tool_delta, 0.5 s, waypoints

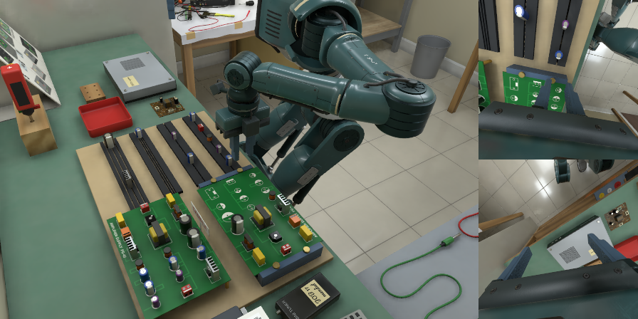R -219 437 1245, 0 100 0, 15 0 -99, 110. L 9 564 671, 0 100 0, 87 0 49, 27. Base. Camera 656, 0 66 75, 100 0 0

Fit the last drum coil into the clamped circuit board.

R500500500 L659489512501500499500 B500500500
